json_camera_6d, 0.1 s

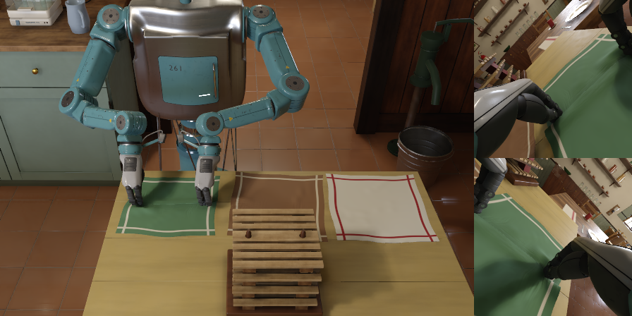R -283 120 1393, 0 79 62, -2 62 -79, 0, tips 15 46 125, 22 50 126, 6 47 126. L -94 124 1391, -1 79 62, 2 -62 79, 0, tips 13 -50 123, 22 -49 125, 2 -47 124. Base. Camera 1779, 0 -78 -62
{"right": {"position": [-0.283, 0.120, 1.393], "rotation": [1.000, 0.013, -0.015, -0.020, 0.619, -0.785], "gripper": 0.000, "thumb": [0.015, 0.046, 0.125], "index": [0.022, 0.050, 0.126], "middle": [0.006, 0.047, 0.126]}, "left": {"position": [-0.094, 0.124, 1.391], "rotation": [-1.000, -0.016, 0.011, 0.018, -0.616, 0.787], "gripper": 0.000, "thumb": [0.013, -0.050, 0.123], "index": [0.022, -0.049, 0.125], "middle": [0.002, -0.047, 0.124]}, "base": [0.000, 0.000, 0.000]}

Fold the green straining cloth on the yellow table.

{"right": {"position": [-0.283, 0.120, 1.393], "rotation": [1.000, 0.012, -0.016, -0.020, 0.621, -0.783], "gripper": 0.000, "thumb": [0.019, 0.077, 0.109], "index": [0.018, 0.028, 0.115], "middle": [0.005, 0.036, 0.120]}, "left": {"position": [-0.094, 0.121, 1.389], "rotation": [-1.000, -0.016, 0.011, 0.018, -0.617, 0.787], "gripper": 0.000, "thumb": [0.018, -0.074, 0.110], "index": [0.019, -0.030, 0.116], "middle": [0.005, -0.039, 0.120]}, "base": [0.000, 0.000, 0.000]}
